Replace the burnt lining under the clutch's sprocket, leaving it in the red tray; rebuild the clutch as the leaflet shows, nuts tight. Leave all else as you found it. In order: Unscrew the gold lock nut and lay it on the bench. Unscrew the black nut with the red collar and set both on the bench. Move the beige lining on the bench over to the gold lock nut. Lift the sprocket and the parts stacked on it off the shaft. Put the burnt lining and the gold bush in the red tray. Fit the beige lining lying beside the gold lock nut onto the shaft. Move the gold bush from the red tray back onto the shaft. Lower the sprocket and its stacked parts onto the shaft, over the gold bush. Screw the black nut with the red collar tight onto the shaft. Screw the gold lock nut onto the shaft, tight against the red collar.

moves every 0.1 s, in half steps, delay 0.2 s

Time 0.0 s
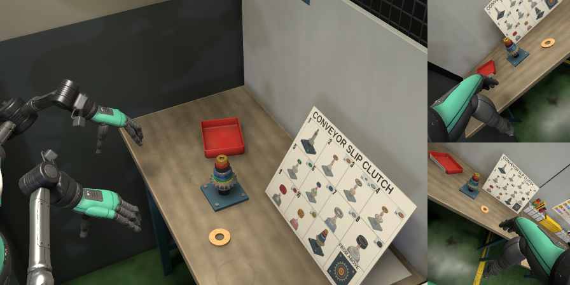C540 R429725451499600499596501528096t515488623i521606624m504606625r487607622l472604602e414701362 L419738541501600500404501472096t515512623i521394624m504394625r488393622l472396602e336734577

hold
B502500501
B507501503
B514501506
B521502509
B527503512
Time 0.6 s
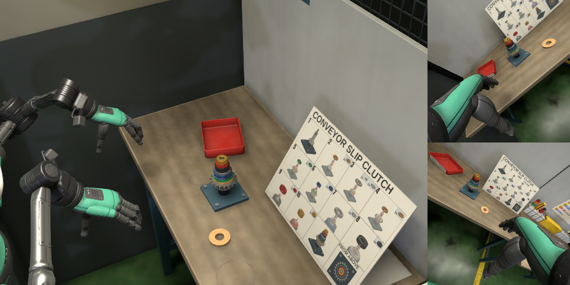C540 R430725452500600500596500529096t515488623i521606624m504606625r487607622l472604602e415701363 L420738542501600501404501471096t515512623i521394624m504394625r488393622l472396602e336734578

B532504514
B536504516
B539504517
B539504518
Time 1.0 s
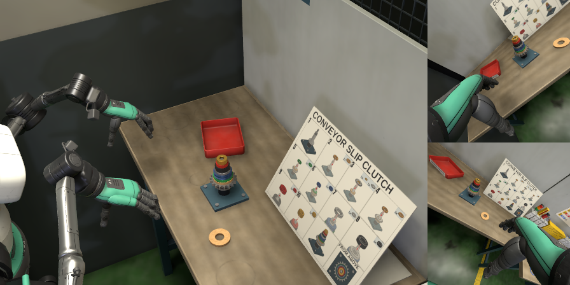C540 R441725460499600499595501532096t515488623i521606624m504606625r487607622l472604602e427701370 L428738550501600500405501468096t515512623i521394624m504394625r488393622l472396602e342734582

B539504517
B537504516
L498498499 B534504515
B528503513
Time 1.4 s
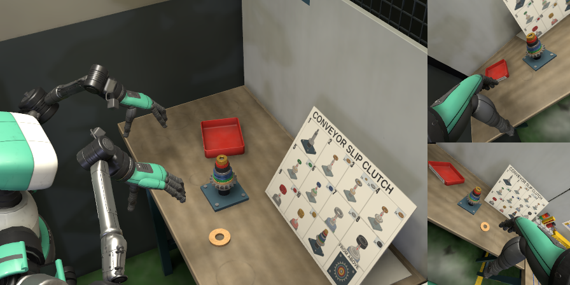C540 R455725472499600499593501537096t515488623i521606624m504606625r487607622l472604602e445701381 L437738561501600500407501463096t515512623i521394624m504394625r488393622l472396602e349734589

R496498499 B523502510
B516501507
B509501504
hold
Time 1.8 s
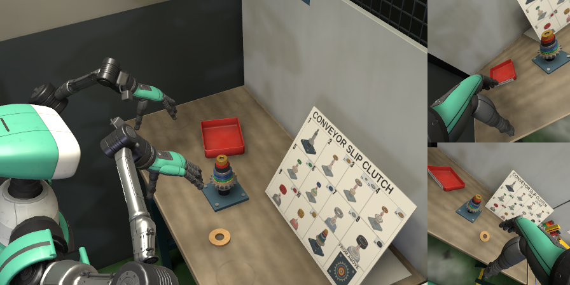C540 R463725481499600499592501540096t515488623i521606624m504606625r487607622l472604602e458701391 L443739569500600500408500460096t515512623i521394624m504394625r488393622l472396602e355734595

hold
hold
hold
hold
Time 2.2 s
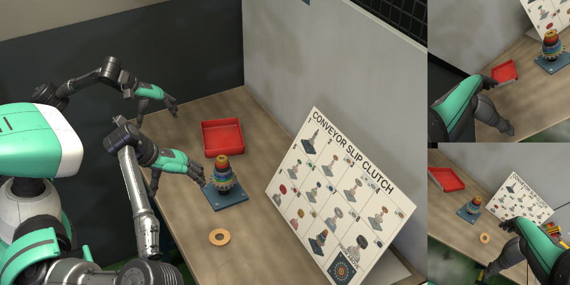C540 R464725483499600499592501540096t515488623i521606624m504606625r487607622l472604602e461701393 L444738571501600500408501460096t515512623i521394624m504394625r488393622l472396602e356734596

hold
hold
hold
hold
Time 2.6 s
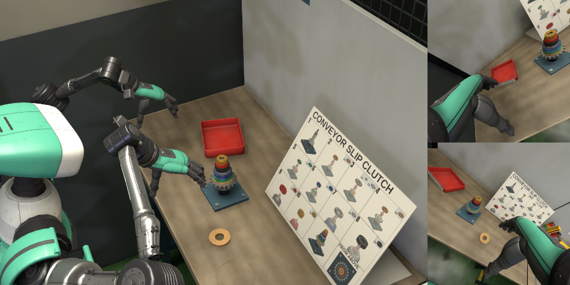C540 R465725482499600499592501540096t515488623i521606624m504606625r487607622l472604602e461701393 L444738571501600500408501460096t515512623i521394624m504394625r488393622l472396602e356734596

Li501500500r500511501l500502501
Li502500500m501500500r500542494l502524507
Li502500500m502500500r502563467l506554496
Lr503551448l507561468
Lr502524457l504537454
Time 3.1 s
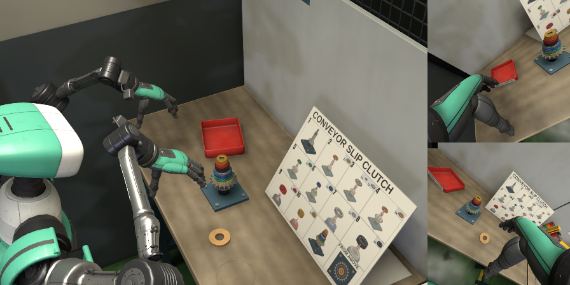C540 R465725482499600499592501540096t515488623i521606624m504606625r487607622l472604602e461701393 L444738571501600500408501460096t515512623i522395624m504394625r487410622l472402605e356734596

Ll502511463
Ll501500487
Li501502501r500499495l501500495
R506500487 L511498491500504500500t500494501i501509501m500506500l500500497
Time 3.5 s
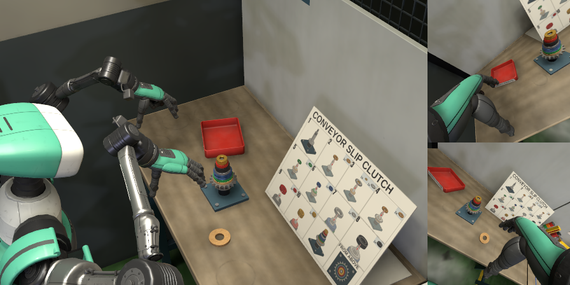C540 R465725482499600499592501540096t515488623i521606624m504606625r487607622l472604602e461701393 L444738571501600500408501460096t515512623i523394624m506394625r490461571l478461565e356734596

R515500465 L528496475500512500500t500489501i500514501m500512500
R527500437 L553494455500522500500t500489501i500512500m500512500
R535500417 L570490439500528500500t500488500i500510500m500512500
R541500406 L581490430500532500500t500487500i500511500m500512500
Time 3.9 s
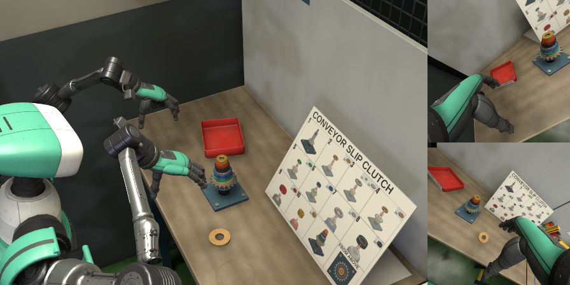C540 R466725480500600499592501540096t515488623i521606624m504606625r487607622l472604602e460703390 L446738569501600500407501463089t515506624i524404626m506400625r490460567l479461560e360734596

R541500404 L584490429500534500500t500487500i500511500m500512500
R535500417 L581494430500534500500t500498500i500499500m500501500
R526498435 L581496430498534499500t501484499i499506500m500507499r500500498l500500499
R516498461 L581502432499534498500t500499500i500503500m500503500r500500499l501500500e574494461
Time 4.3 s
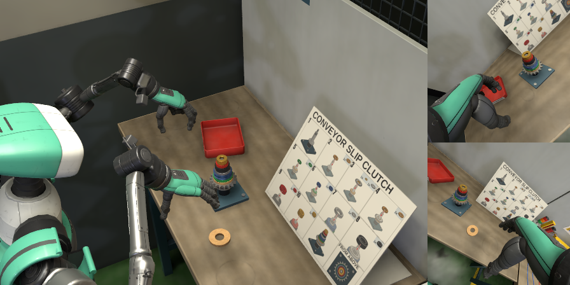C540 R474725462499600500592501540096t515488623i521606624m504606625r487607622l472604602e453712374 L462736556500600500401500484059t515491624i524418626m506415625r490460567l479461560e379736592

R507500483 L583506433499534498500t500497500m500505500e569492458
L583512433501532498500t500489498i500506499m500506499
L581514432501532498500t499500500i500500499m500502500
L570516441499528498500t500502500i500499500
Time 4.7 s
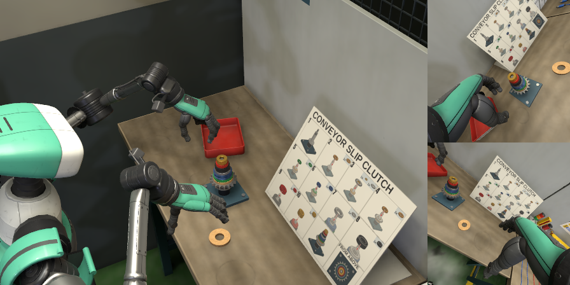C540 R478725453499600500591501540096t515488623i521606624m504606625r487607622l472604602e448717368 L479736542499600500400499508049t515485624i523422626m506420625r490460566l479461559e396734584

L555512454499522498500
L533508474499514498500
L514504489
hold
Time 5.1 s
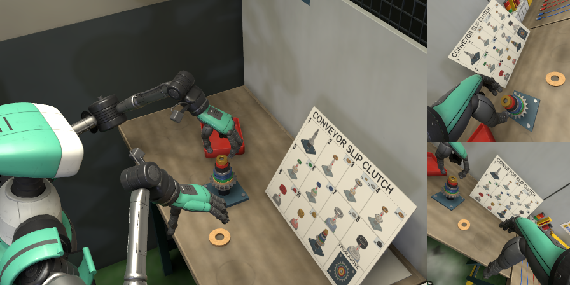C540 R478726453499600499591501540096t515488623i521606624m504606625r487607622l472604602e448717368 L493739530499600500404499527046t515484624i524422625m506422625r490460566l479461559e408734574

hold
hold
hold
L498510501t500494500i500506500m500506500
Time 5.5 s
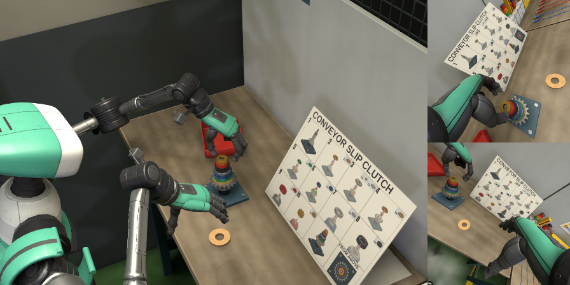C540 R477725453499600499591501540096t515488623i521606624m504606625r487607622l472604602e448717368 L495740529500600500405500530047t515484624i524422625m506422625r490460566l479461559e409734572

L496522505t500488500i500512500m500511500
L496530507i500512500m500512500
L496530507t500501500i500503500m500502500
L500540506t500495499i500498499m500498499r500500499l500500499
L503534505i500498499r500500498l500500498
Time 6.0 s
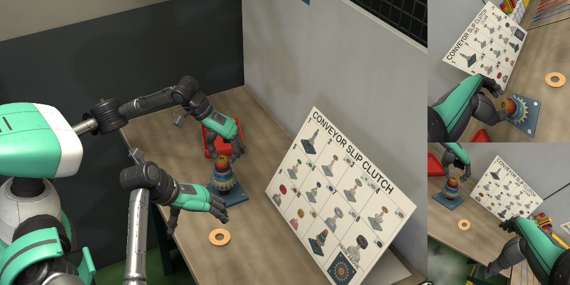C540 R477725453499600499591501540096t515488623i521606624m504606625r487607622l472604602e448716368 L494742529500600500405501530032t516479624i524432626m506432625r490460566l479461559e407736574

L499518502t500488498i500503499m500503499r500499498
Lt500489499r500499498
hold
L504508499t501491499
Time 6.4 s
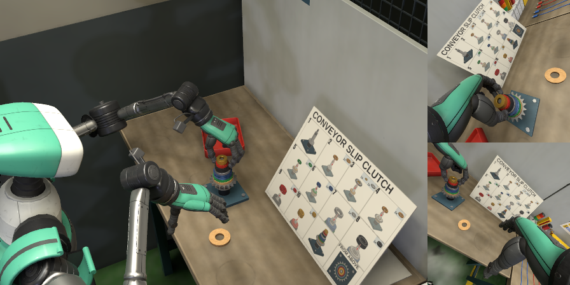C540 R477725453499600499591501540096t515488623i521606624m504606625r487607622l472604602e448717368 L494748530500600500405500530034t515480624i524431625m506431624r490460564l479461558e406739575

Lt502491499l500499499
L504508499500494500500
L504508499500482500500
L504508499500460500500
L502508499500434500500
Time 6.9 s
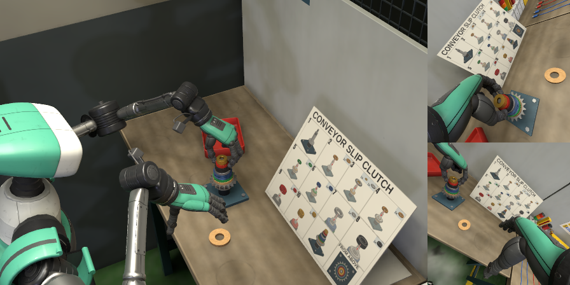C540 R477725453499600499591501540096t515488623i521606624m504606625r487607622l472604602e448717368 L494748530500600500404500529031t514479624i524432625m506434624r490459563l479460557e406739575

L502508499502414501500t504490499e517482486
L503508497502408501500t507491499i499502500e529476473
L504508495502406501500t510491499e537478461
L504506493500406500500e542478450
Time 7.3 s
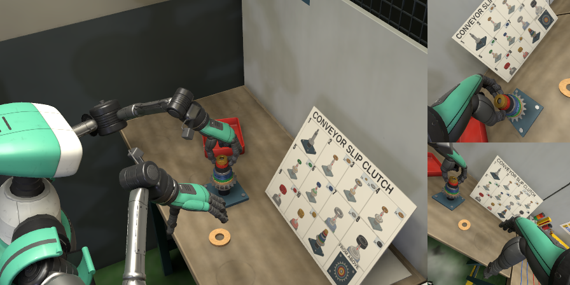C540 R477725453499600499591501540096t515488623i521606624m504606625r487607622l472604602e448717368 L493748531500600500401500489030t509478624i524433625m506434624r490459563l479460557e407737574

L507506492501424498500i499503499e534476456
L507506490502458499500t510492500i500502500m500501500r500500499
Lt512491500i500502500
Lt513490500i500503500m500502500
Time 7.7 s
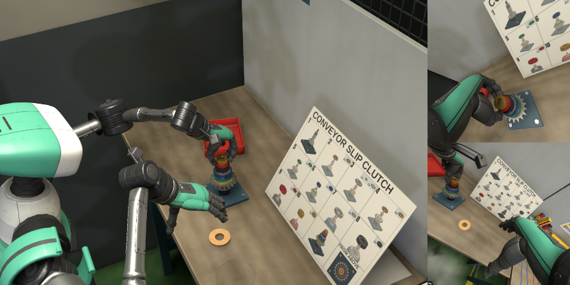C540 R477725453499600499591501540096t515488623i521606624m504606625r487607622l472604602e448717368 L493748531500600499425499434027t503476623i523434625m506434624r490459563l479460557e414732566

Lt515490499i500504499r500500499l500500499
L504502499500500500500t515489499m500502499
Lt516487499i499505499m500502499r500500499
L505502497t515486498m500502499l501500499
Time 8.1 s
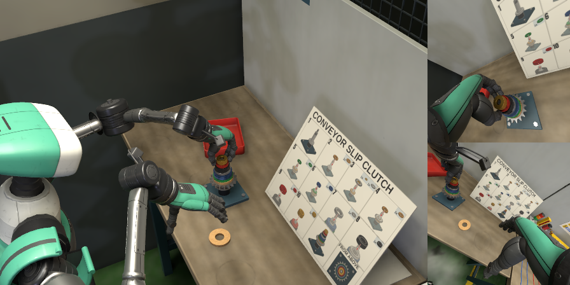C540 R477725453499600499591501540096t515488623i521606624m504606625r487607622l472604602e448717368 L493748531500600500429500430025t502475622i523434625m506436624r490459562l478460556e415731565

Lt514485497i499505498r500499499
Lt512487498m500501499
L509504492t505495500i500502500m500501500r500500499l499500500
L511504491t500501500i500500501m500499500r500501501
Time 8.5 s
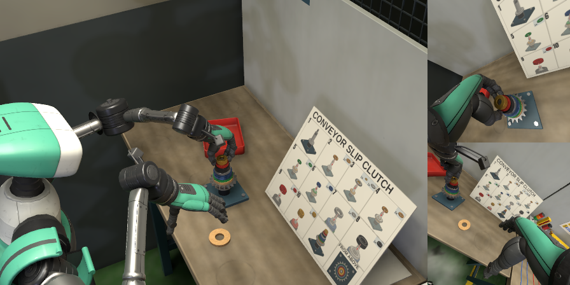C540 R477725453499600499592501540096t515488623i521606624m504606625r487607622l472604602e448717368 L493748531499600500429500430023t503474623i523434625m506438623r490459561l479460555e415731565

L511506491498502499500t500502500i500499500m500498500l500500501
Lt502502500i500498500m500497500
L504504495500504500500t505502501i500497500m500497501
L501502496501506498500t506504501i500495500m500496500
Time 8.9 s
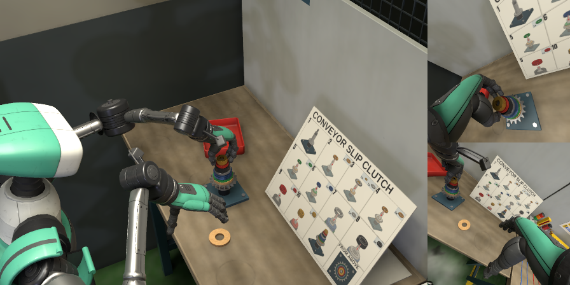C540 R477725453499600499592501540096t515488623i521606624m504606625r487607622l472604602e448717368 L494748531500600500428500430026t497477621i523434625m506436623r490459561l478460555e415731565

L501502496500534500500t507504502m500497500
L501504496498568499500t508504502
L500502500498592499500
L499502502498600499500t505500501
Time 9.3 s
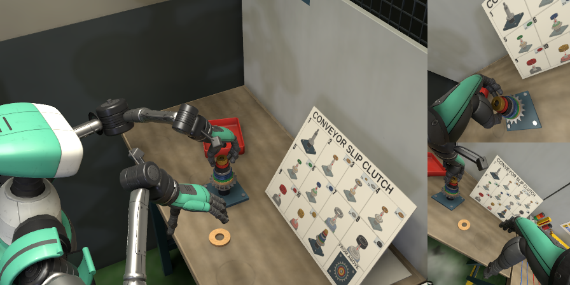C540 R477725453499600499592501540096t515488623i521606624m504606625r487607622l472604602e448717368 L494748530499600500418500443035t500481622i523429625m506432623r490460562l478460556e414732566

L501502502498602499500t503497500e467518534
L502500501499600498500t501496500
L502496501499570498500
L500496500499532498500t499496499
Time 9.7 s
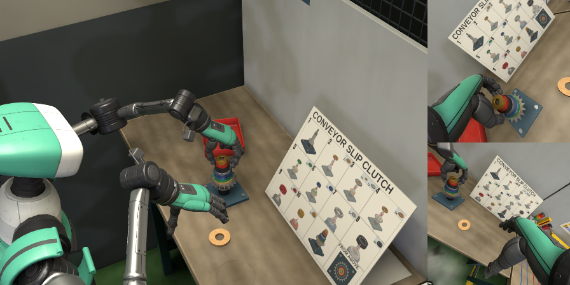C540 R477725453499600499592501540096t515488623i521606624m504606625r487607622l472604602e448717368 L494749530499600500400499499039t506484623i523429625m506432623r490460562l478460556e407736574

Lt498496499
Lt498496499
Lt498497499
Lt511500501i500503500m501500502r500500504l501501504
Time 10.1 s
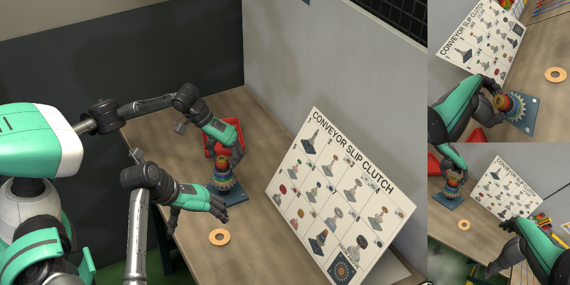C540 R477725453499600499591501540096t515488623i521606624m504606625r487607622l472604602e448717368 L494749530500600500405500530035t504481623i523429625m506432623r490460562l478460556e405738576

Lt511501502m501501502
L500500500500498500500t510501502i500503501m500502502
Li500503501m500504501l500500501
L501500498500496500500i500499500m500505500
Lm500506500
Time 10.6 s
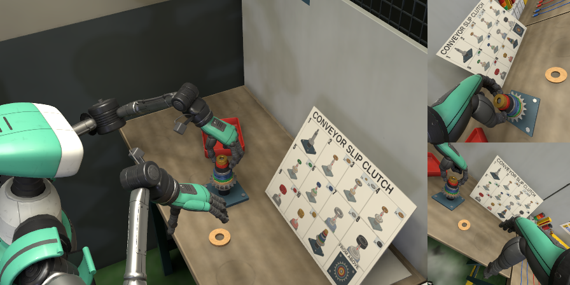C540 R477725453499600499591501540096t515488623i521606624m504606625r487607622l472604602e448717368 L494749531500600500404500529036t512483624i523431625m507432625r490460566l479461559e405738576

Li500501500m500501500
L499500498500498500500t504480497i499511498m499508497r500500499l500500499
L499502498500496500500t506460487i498521494m499517491r500500497l500500497
Lt509445474i497528489m499525486l501500497
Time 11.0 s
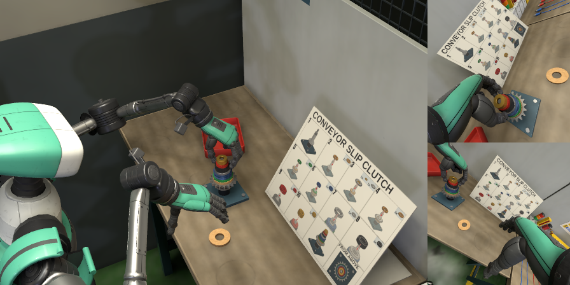C540 R477725453499600499591501540096t515488623i521606624m504606625r487607622l472604602e448717368 L494748530500600500404500528036t512484624i523430625m506436626r490460566l479461560e405738576

L501500498500498500500t510446474i497528488m499524486r500500497
L501500496500498500500t511446474i495530488m499525486r500500497l501499497
Lt515460478i490528488m500520489
L493508489499498502500t513474485i489522491r500500497l500500498
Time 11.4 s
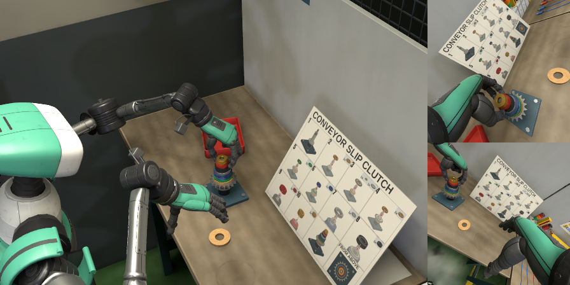C540 R477725453499600499591501540096t515488623i521606624m504606625r487607622l472604602e448717368 L495748532501600501403500525011t506466620i529436625m504445622r490460563l479461557e405737576

L491510495i493523490m498520490r500500497l500500498
L490510497501498502500t515479487i495522489l500500498
Lm497522488r500499498l500499498
L488512497501498502500
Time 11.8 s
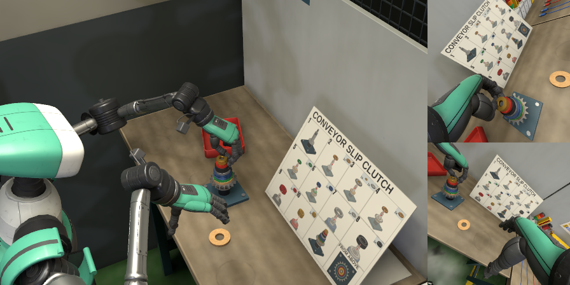C540 R478726453499600499592501540096t515488623i521606624m504606625r487607622l472604602e448717367 L496747530501600499403502524000t505448614i524444624m507444623r490460559l479460554e406737575

L488512499501498502500m497523486r499499499l500499499
L486512498501498502500t515477487i495526488m497528485r499499499l500499499
L486512498501498502500
L486512498501498502500t515477486m497529484r500499499l500499499
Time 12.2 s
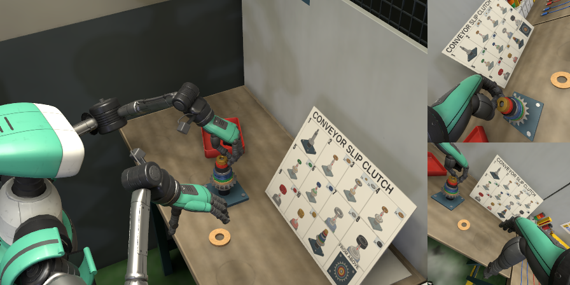C540 R478726453499600499592501540096t515488623i521606624m504606625r487607622l472604602e448717368 L496747530501600499403501522000t505447613i523444624m507444624r490459557l479459552e406737575

L486514498501498502500t515475483i494528486m497531482r500499499
Lt515474482i494528485m497531480
L484514497501494502500t515474482i493529485m496532480
L484514497503482503500t514475483m496534478
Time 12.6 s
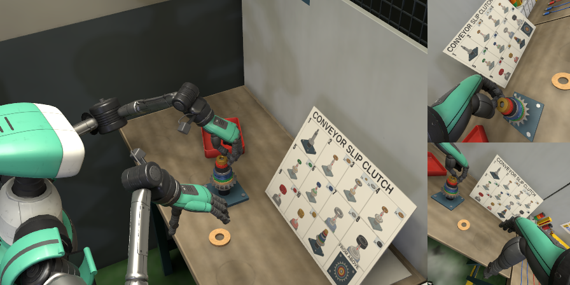C540 R478726453499600499592501540096t515488623i521606624m504606625r487607622l472604602e448717368 L496747530501600499402502520000t505446615i523446625m506444627r490458556l478458551e406737575

L482514499503472505500i492528485r500499500
L482514499501468504500i492528485m495535477
L482514499501468502500t512477483i491528485m494536477
L482514499501472502500t512477483
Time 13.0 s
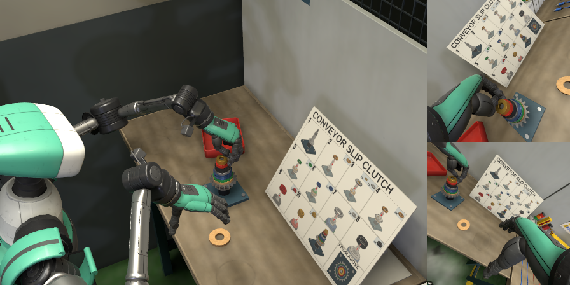C540 R478726453499600499592501540096t515488623i521606624m504606625r487607622l472604602e448717368 L497747530502600499400502508000t509442614i524448625m507443629r490457556l478458551e407736575

L482514499503484505500i491528484m494537476
Li490528484
L484512499
Lt511480485i491527485m494536477r500500499
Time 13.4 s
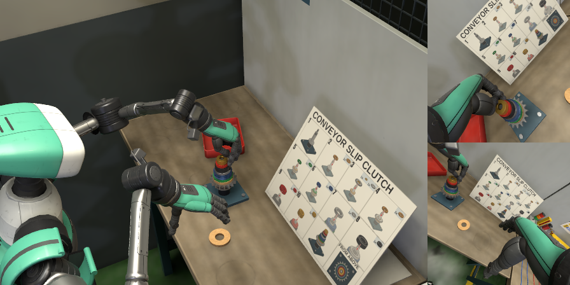C540 R478726453499600499591501540096t515488623i521606624m504606625r487607622l472604602e448717368 L496747530502600499401502489000t510440614i525449626m508442629r490457556l478458551e408735574

L483512501501502502500t510486490i492523488m494532481r500499498l500499498
Lt508492495i493520491m495529485
Lt507499499i495516493m496525488r499499498
L496496501500500500500t506506503i496512495m496521491r499499498l500499498
Lt506513506i498508497m497517494
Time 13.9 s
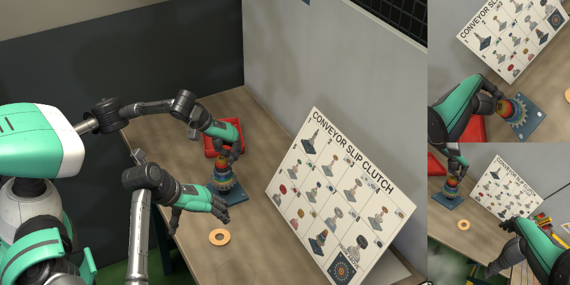C540 R478726453499600499591501540096t515488623i521606624m504606625r487607622l472604602e448717368 L496747530502600500401502489000t510440614i525449626m509441630r490456554l478457549e408735573

Lt506518507i501504499m497512496r500499499l500500501
L487500500r500501502l501502503
Lt505516506r500501504l501502505
L488490499t505518507i499500500m499508497
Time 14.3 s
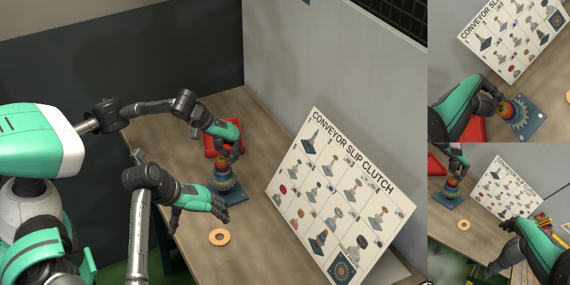C540 R478726453499600499591501540096t515488623i521606624m504606625r487607622l472604602e448717368 L497746530502600499401502489000t511444615i524451625m508443631r490456553l477456548e408735573

L490470499t504527508i501489502m500495498r500503503l502503503
L488458499500508500500t504536507i500476501m500481498r500501504l501501503
L486462498500520500500t503537506i501473500m500476498r500502507l501502506
L484476497500528500500t501527502i499480498m500482498
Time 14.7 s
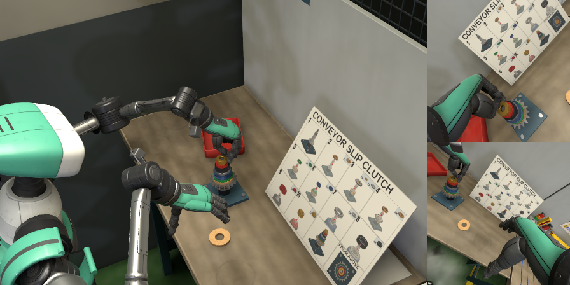C540 R478726453499600499591501540096t515488623i521606624m504606625r487607622l472604602e448717368 L497744531501600499401501489000t512449616i524450626m506445630r490458558l478459553e409734572

L485484500500534500500t500510501i499491499r500501505
L485492500502534501500m500498499r500500502l500500502
L486494498502534501500t500499501m500500499
L487494496499530502500r500500501
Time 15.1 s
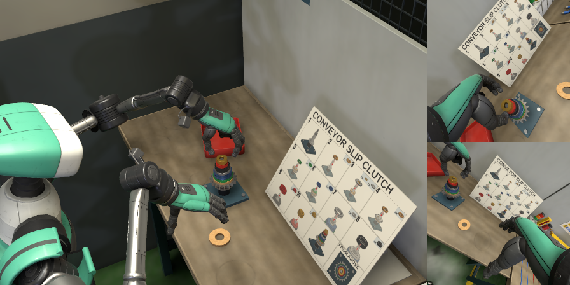C540 R477725453499600499591501540096t515488623i521606624m504606625r487607622l472604602e448717368 L494738530501600500400501507049t515486622i524423625m506421627r490460565l479461558e408732573

L490494497499524502500
L494496500500514500500t500499501m500500499
L498500499500506500500
L498500499
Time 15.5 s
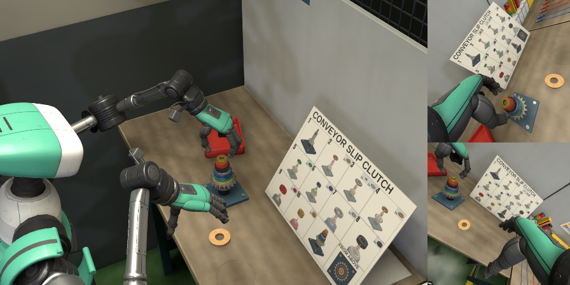C540 R477725453499600499591501540096t515488623i521606624m504606625r487607622l472604602e448717368 L491737529500600500404500527049t515486623i523422626m506421626r490460566l479461560e407733574

hold
hold
hold
L504508501t500495500i500506500m500505500
L508518500t500489500i500512500m500511500
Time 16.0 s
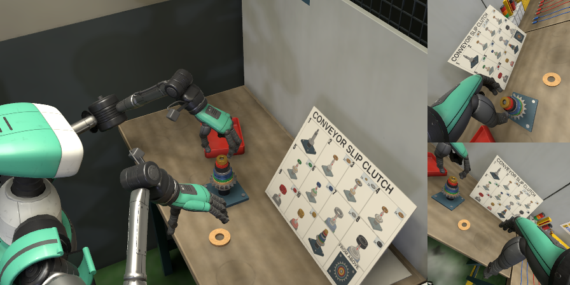C540 R477725453499600499591501540096t515488623i521606624m504606625r487607622l472604602e448717368 L491737529500600500405500530048t515485624i523422626m506421625r490460566l479461560e407734574

L508526500t500488500i500513500m500512500
L504528501t500489500i500506500m500511500
L500526500t500497500i500505500m500505500
L498522499t500497500m500504500
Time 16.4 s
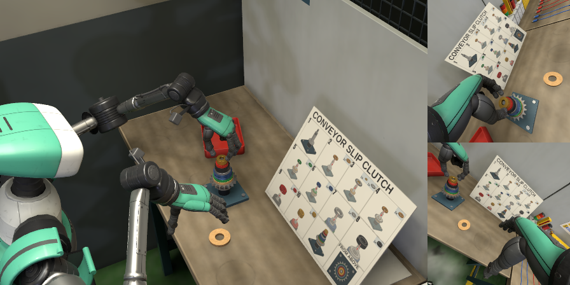C540 R478725453499600499591501540096t515488623i521606624m504606625r487607622l472604602e448717368 L492741529500600500405500530026t515474624i524434626m506432625r490460566l479461560e407735574

L500520500t501494498i500506498m500503499r500500499l500500499
L499516502t501492498i499505498r500499498l500500498
Lt501491497m500504498r500500497
Lt501489497i499504499m500504498r500500497l501499498
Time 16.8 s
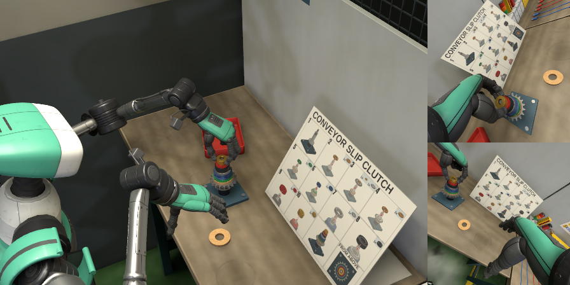C540 R477726453499600499591501540096t515488623i521606624m504606625r487607622l472604602e448717368 L493744529500600500405500530023t515474625i524436625m506435625r490460566l478461559e406737575

hold
L499504502500494500500t501488497i499506498m500506498r500499498l500499498e497494503
L499504502500484500500
L499504502500460500500t501486497i499508498m499507498r500499498
